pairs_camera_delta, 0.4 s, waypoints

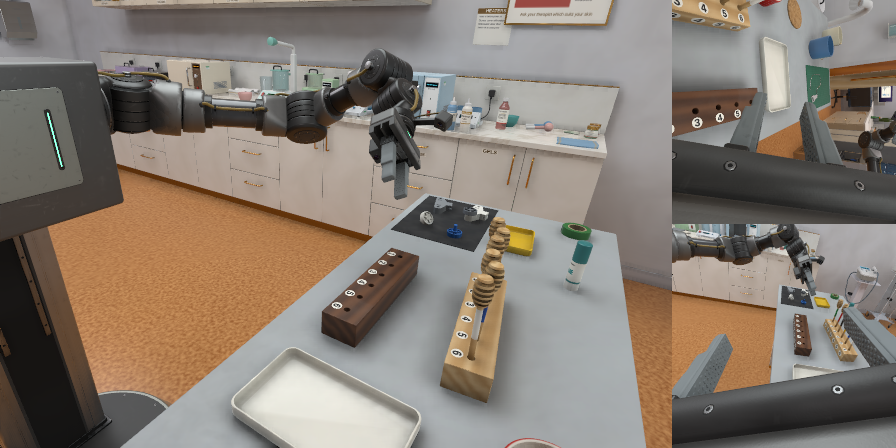R -267 -49 245, 52 -23 82, 82 -15 -56, 110. L 94 -66 622, -11 79 -61, -52 -56 -64, 34. Camera 1265, 3 -91 -42

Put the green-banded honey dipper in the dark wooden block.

R: position x=-1 y=-1 z=+0 rotation rx=+0.0 ry=+0.0 rz=-0.1 | L: position x=+71 y=+19 z=-22 rotation rx=+30.1 ry=-3.7 rz=-15.0 grip=-3
